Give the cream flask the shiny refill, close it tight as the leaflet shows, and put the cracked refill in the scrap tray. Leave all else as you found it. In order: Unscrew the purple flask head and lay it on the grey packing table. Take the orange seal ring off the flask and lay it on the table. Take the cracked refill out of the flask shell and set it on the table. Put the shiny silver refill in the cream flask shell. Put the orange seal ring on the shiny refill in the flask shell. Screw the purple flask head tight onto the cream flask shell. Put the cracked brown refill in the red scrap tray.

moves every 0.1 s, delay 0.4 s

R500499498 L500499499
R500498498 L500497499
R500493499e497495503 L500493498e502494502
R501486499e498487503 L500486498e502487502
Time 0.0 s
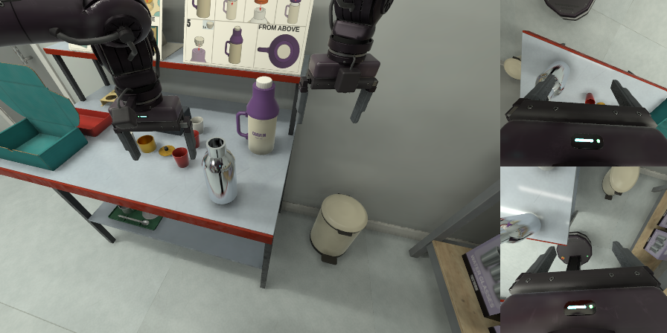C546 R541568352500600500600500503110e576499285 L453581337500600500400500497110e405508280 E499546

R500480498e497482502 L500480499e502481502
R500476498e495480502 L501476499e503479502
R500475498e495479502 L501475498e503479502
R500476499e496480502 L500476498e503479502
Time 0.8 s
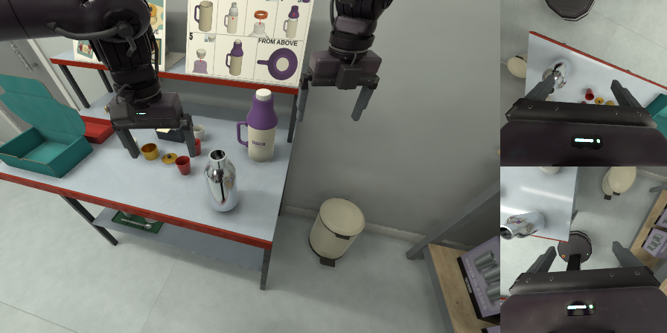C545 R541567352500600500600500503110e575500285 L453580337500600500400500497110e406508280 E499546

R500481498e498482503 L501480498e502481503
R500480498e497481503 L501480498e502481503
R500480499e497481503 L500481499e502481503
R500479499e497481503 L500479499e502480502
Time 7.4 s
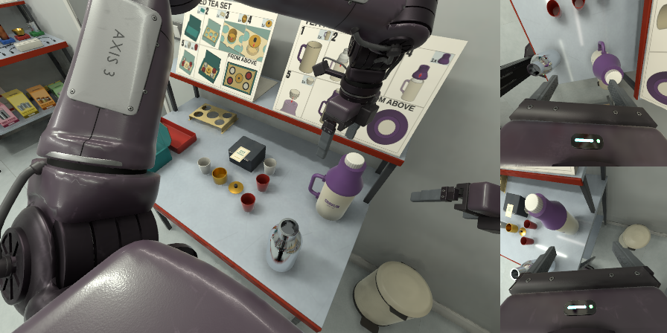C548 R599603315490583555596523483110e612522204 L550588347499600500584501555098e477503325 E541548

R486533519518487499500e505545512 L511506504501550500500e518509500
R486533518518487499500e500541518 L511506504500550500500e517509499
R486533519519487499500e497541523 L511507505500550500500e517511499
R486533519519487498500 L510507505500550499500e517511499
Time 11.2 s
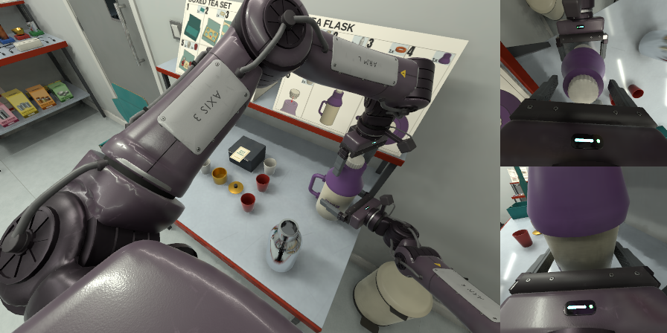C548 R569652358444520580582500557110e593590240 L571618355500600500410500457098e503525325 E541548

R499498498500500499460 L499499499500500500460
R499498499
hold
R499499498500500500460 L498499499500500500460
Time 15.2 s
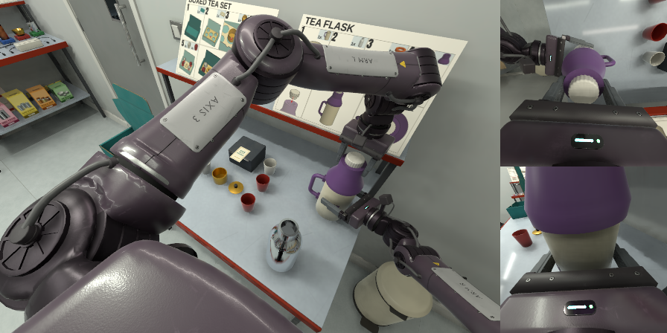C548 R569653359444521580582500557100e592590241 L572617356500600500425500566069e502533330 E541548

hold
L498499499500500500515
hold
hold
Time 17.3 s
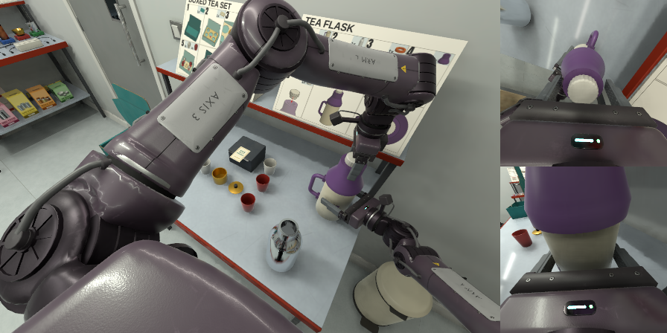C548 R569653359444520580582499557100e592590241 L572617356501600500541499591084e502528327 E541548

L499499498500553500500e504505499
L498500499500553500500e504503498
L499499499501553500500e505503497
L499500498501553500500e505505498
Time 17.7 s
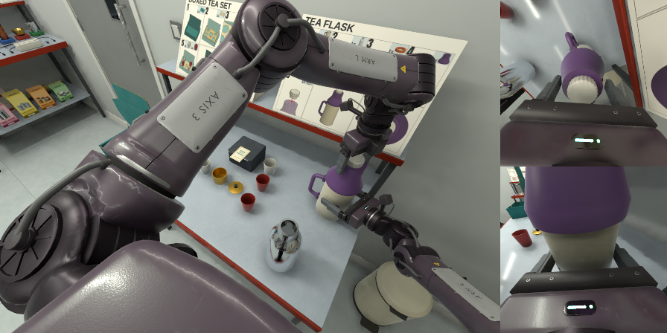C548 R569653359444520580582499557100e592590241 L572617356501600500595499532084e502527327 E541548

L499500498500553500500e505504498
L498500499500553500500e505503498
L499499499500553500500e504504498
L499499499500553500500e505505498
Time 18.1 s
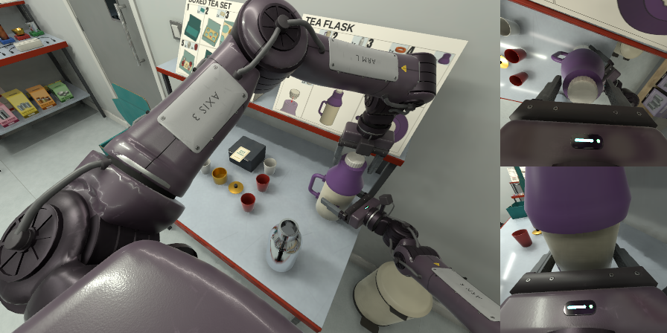C548 R569652359444520580582499557100e592590241 L572617356501600500588499452084e502527327 E541548

L499500499500552500500e505503497
L499500499501550500500e505504498
L499499499501542500500
L498499499500529500500
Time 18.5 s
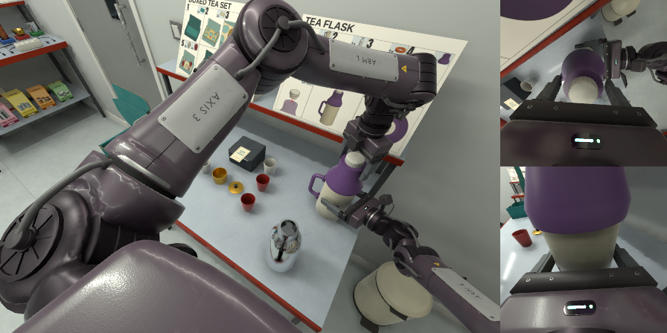C548 R569653359444520580582499557100e592590241 L572617356500600500525499403084e503528327 E541548

L499499499500516500500e505504498
L498500499500507500500
hold
hold
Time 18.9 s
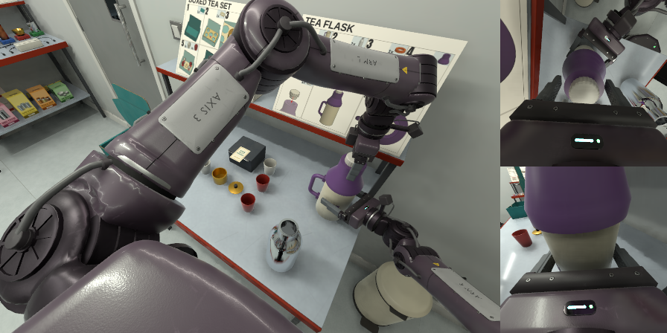C548 R569653359444520580582499557100e592590241 L572618356500600500457500409084e503528327 E541548

hold
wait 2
L500499499
hold
hold
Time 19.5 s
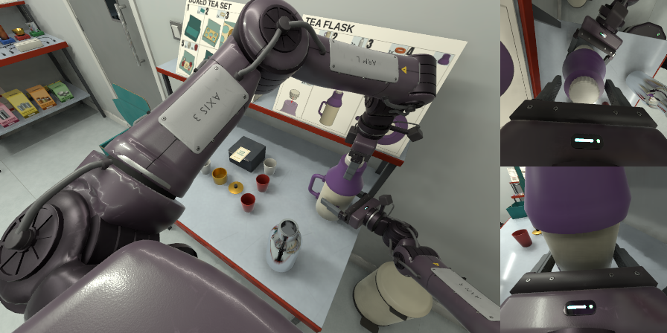C548 R569653359444520580582499557100e592590241 L572618356500600500448500414084e503528327 E541548

hold
L499500499500500500460
L499500499500500500460
L498500499500500500460
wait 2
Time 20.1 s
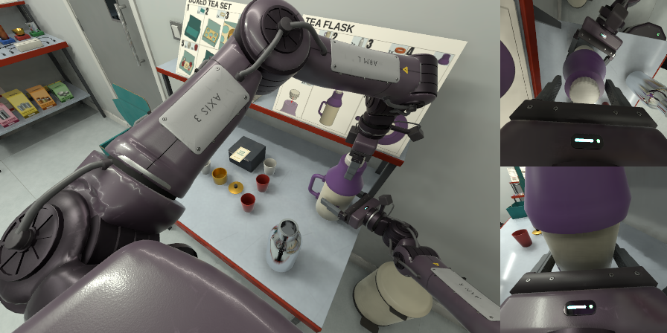C548 R569653359444520580582499557100e592590241 L572618356500600500449500414084e503528327 E541548

L499499499500500500460
L499499500500499500490
L500499500500500500490
L499499499501496500490
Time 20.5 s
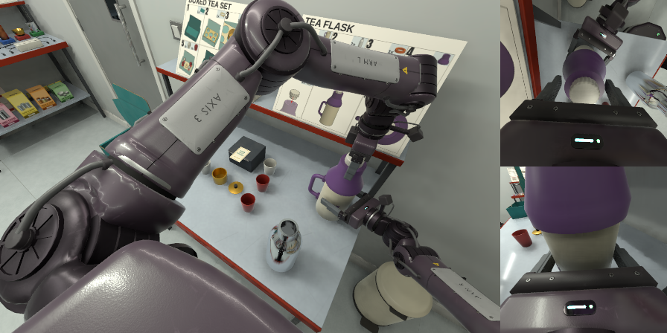C548 R569653359444520580582499557100e592590241 L572618356500600500448500414077e503528327 E541548

L499499499501489500500
L499499500500477500500
L499499500500463500500
L499499499500455500500
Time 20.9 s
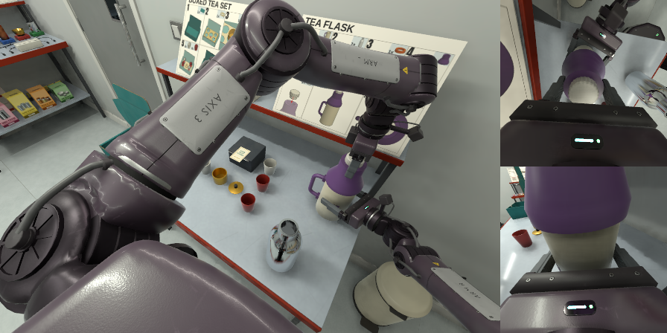C548 R569653359444521580582500557100e592590241 L572618356500600499449499414069e503528327 E541548

L499499499500451500500
L499499499500449499500e502508501
L499498498500448499500e502502499
L499498498500449499500e504501498
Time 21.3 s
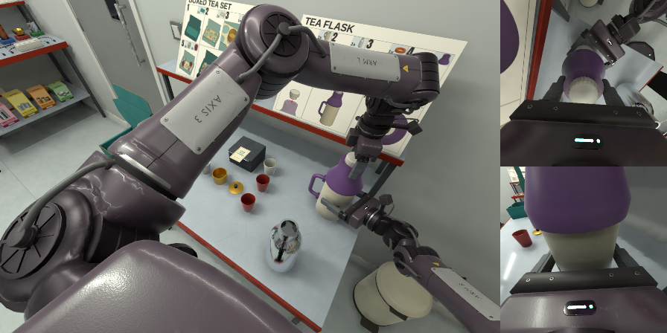C548 R569653359444520580582500557100e592590241 L572618356500600500482500402069e503530328 E541548

L500498498499449499500e504502498
L500498498499448499500e504502498
L500498497500449499500e503501498
L500498497500449499500e503501498
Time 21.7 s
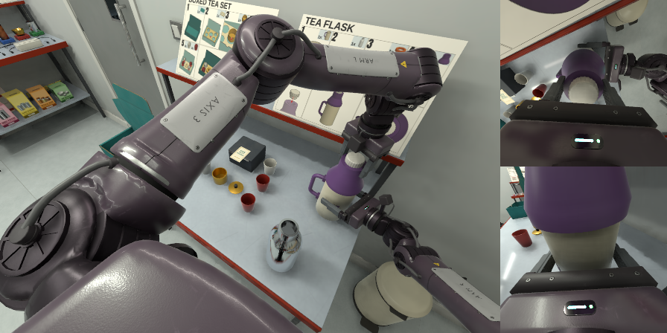C548 R569653359444520580582499557100e592590241 L572617356500600500556500417069e503533329 E541548

L500498498500449499500
L501498498500449498500e504503499
L501498498500448498500e501500499
L501498498500448498500e502501499
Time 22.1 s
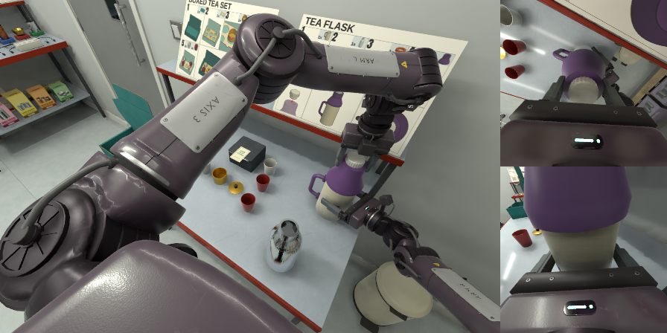C548 R569653359444520580582499557100e592590241 L572617356500600500598500482069e503532329 E541548

L501498498500449498500e502501499
L502498498500449498500e502499498
L502498498500449498500
L501498499501449499500e504503498
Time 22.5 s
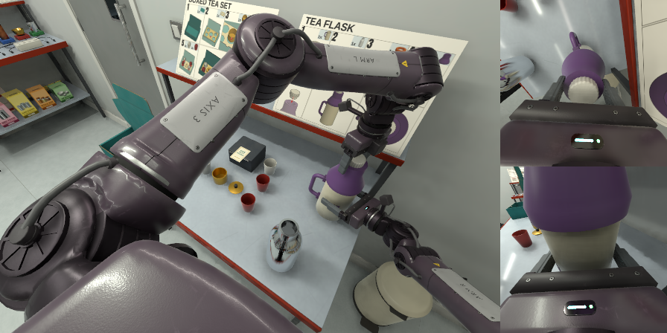C548 R569652359444520580582500557100e592590241 L572617356499600501581500558069e503532329 E541548

L500498499500448499500e504499497
R498502498500500499500 L500498499500448499500e503501498
L500498499500449499500e504503498
L500497499500453499500e505501497
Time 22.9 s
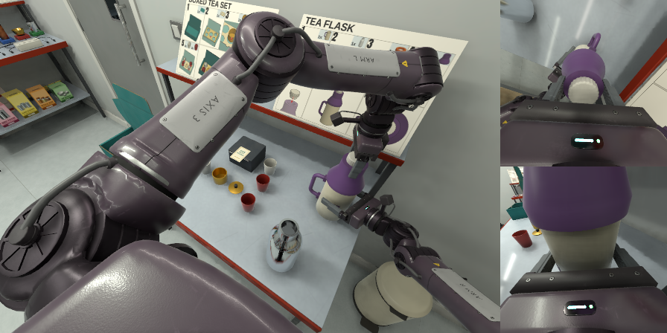C548 R569652359444520580582500557100e592591241 L572617356500600500516500599069e502533329 E541548

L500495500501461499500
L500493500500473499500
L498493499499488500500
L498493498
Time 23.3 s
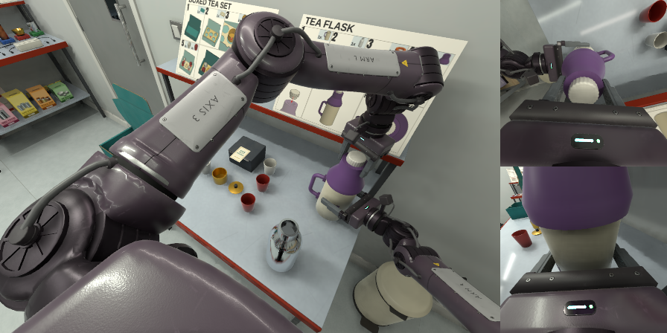C548 R569652359444520580582500557100e592590241 L572617356500600500440500580069e503532329 E541548

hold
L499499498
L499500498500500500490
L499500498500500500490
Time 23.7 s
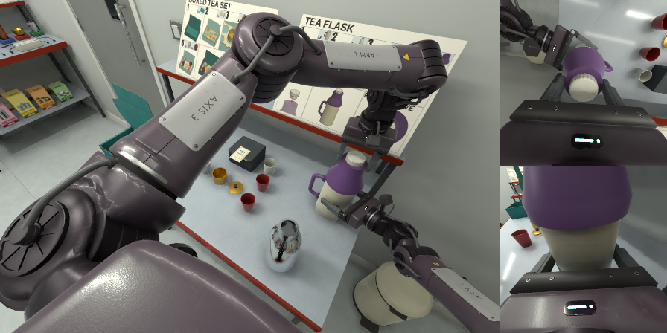C548 R569653359444520580582499557100e592590241 L572614356500600500413500549070e502532329 E541548

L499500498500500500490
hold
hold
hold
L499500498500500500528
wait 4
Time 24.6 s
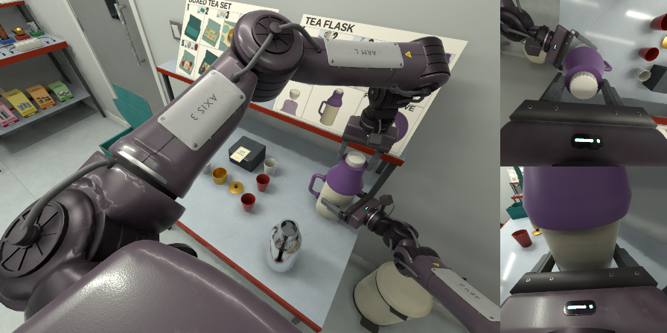C548 R569653359444520580582499557100e592591241 L572613356500600500413500549068e502532329 E541548

hold
hold
L498499500
L498501499
L499504498
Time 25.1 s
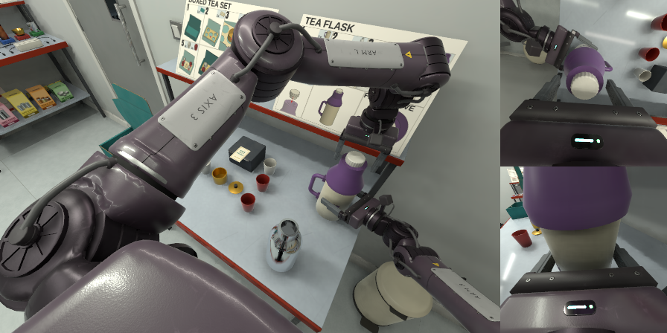C548 R569653359444520580582499557100e592591241 L572613356500600500413500549096e502532329 E541548

L499507498
L499507499
L499505499
hold
hold
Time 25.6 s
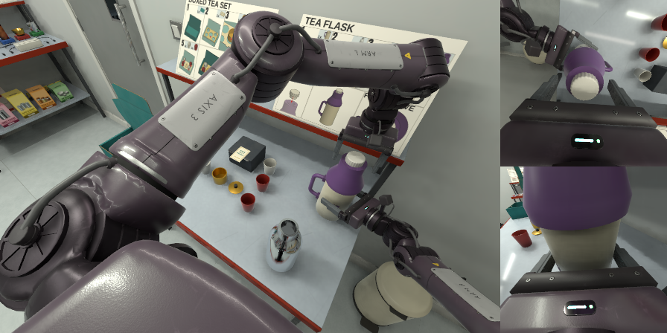C548 R569653359444520580582499557100e592591241 L572614355500600500413500549096e502532329 E541548

hold
L498500499500500500460
L498500499500500500460
L498500499500500500460
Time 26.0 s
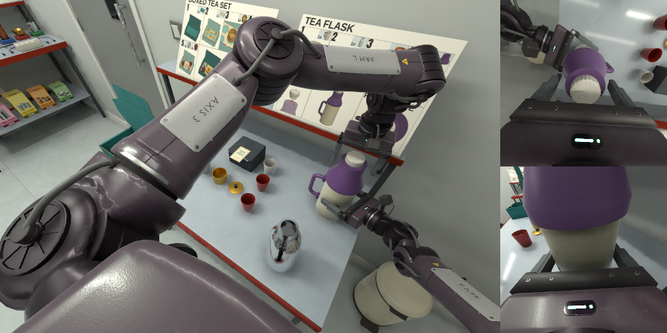C548 R569653359444520580582499557100e592591241 L572616355500600500413500549096e503533329 E541548

hold
L499499499500500500460
L499499499500500500460
L500499498500500500490
L500499498500500500490
L499498498500500500490
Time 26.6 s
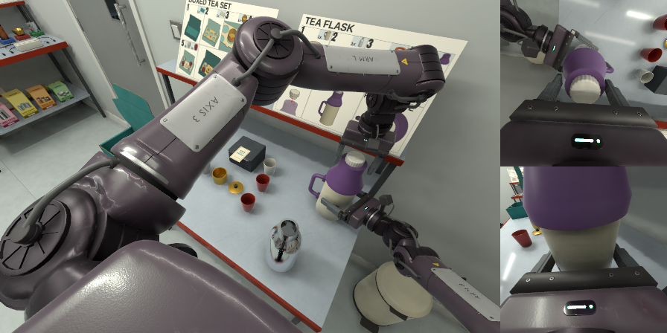C548 R569653359444520580582499557100e592591241 L572617356500600500413500549074e502533330 E541548

L499495498
L499492498
L499489498
L499488497
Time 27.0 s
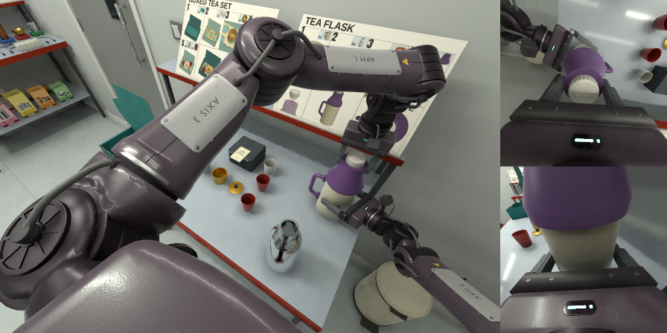C548 R569652359444520580582500557100e592591241 L572617356500600500413500549069e503533329 E541548

hold
hold
hold
hold
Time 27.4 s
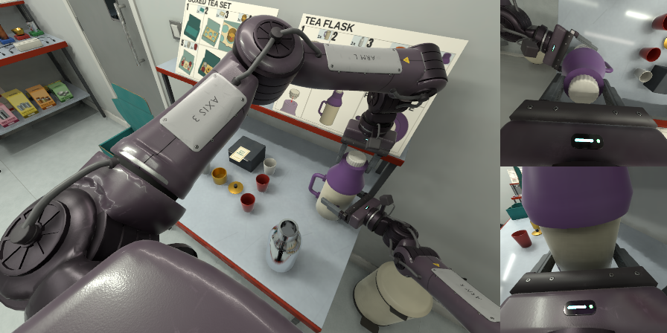C548 R569652359444520581582499557100e592590240 L572615355500600501413500549069e502532328 E541548

hold
L498499499
hold
hold
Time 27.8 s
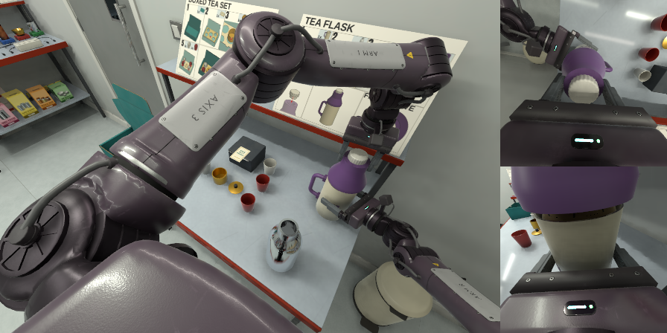C548 R569653359444520581582499557100e592591241 L572613355500600500413500549069e503532329 E541548

L498492499e504493494
L498482499e503485491
L498468498e505482488
L496458498500503500500e503477486
L486457496500514500500e490471491
L473466492500526500500e475469498
